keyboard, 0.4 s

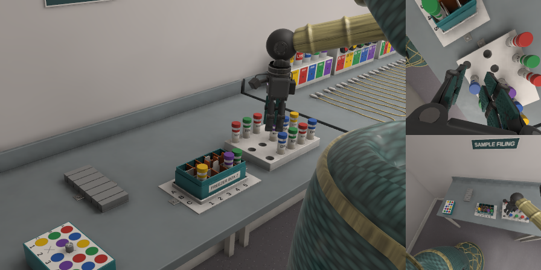R 222 532 1173, -1 100 -1, 4 1 100, 38. Base. Camera 669, 1 44 90, 100 -3 0

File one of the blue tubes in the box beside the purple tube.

> d13 f10 w10
